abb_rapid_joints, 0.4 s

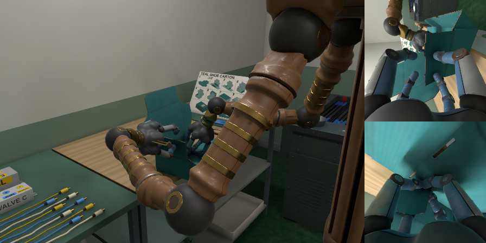R joints 62 30 -96 108 17 -78 -52, 667 -125 17, 46 10 -88, -8 99 7, 4, tips 0 -20 172, 11 -11 169, -1 4 174, -9 -5 178. L joints 77 39 -93 101 106 -66 -28, 603 108 182, 9 -94 -32, -73 15 -67, 65, tips 0 43 179, 42 0 179, -1 -42 178, -52 -3 181. Torso joints 464. Base. Camera -147 939 642, 59 -73 -33, -78 -63 -1
T_ROB_R: MoveAbsJ [62.2,29.5,-95.8,108.1,16.8,-78.3,-52.1], vmax, fine, tool0;
T_ROB_R: g_MoveTo 4.1;
T_ROB_R: Set_thumb [0.0,-19.5,171.9];
T_ROB_R: Set_index [11.0,-11.3,168.8];
T_ROB_R: Set_middle [-0.6,4.2,174.3];
T_ROB_R: Set_ring [-9.4,-5.1,177.8];
T_ROB_L: MoveAbsJ [77.1,39.4,-92.9,101.3,106.1,-66.3,-28.3], vmax, fine, tool0;
T_ROB_L: g_MoveTo 65.0;
T_ROB_L: Set_thumb [0.0,42.7,179.3];
T_ROB_L: Set_index [41.8,0.3,178.6];
T_ROB_L: Set_middle [-0.8,-41.9,178.4];
T_ROB_L: Set_ring [-52.3,-3.1,180.7];
Set_torso [463.6];
Set_base [0.0,0.0,0.0];

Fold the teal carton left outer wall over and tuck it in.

T_ROB_R: MoveAbsJ [63.2,28.8,-96.8,106.7,17.1,-75.9,-52.6], vmax, fine, tool0;
T_ROB_R: g_MoveTo 0.0;
T_ROB_R: Set_thumb [0.0,-10.0,167.2];
T_ROB_R: Set_index [0.3,0.2,162.5];
T_ROB_R: Set_middle [-0.2,-20.3,155.8];
T_ROB_R: Set_ring [22.5,-0.3,153.3];
T_ROB_L: MoveAbsJ [72.5,44.8,-94.3,105.9,98.9,-61.9,-18.3], vmax, fine, tool0;
T_ROB_L: g_MoveTo 65.4;
T_ROB_L: Set_thumb [0.0,42.3,179.2];
T_ROB_L: Set_index [42.6,-0.1,179.0];
T_ROB_L: Set_middle [0.2,-42.4,178.9];
T_ROB_L: Set_ring [-41.0,0.9,179.0];
Set_torso [462.4];
Set_base [0.0,0.1,0.0];
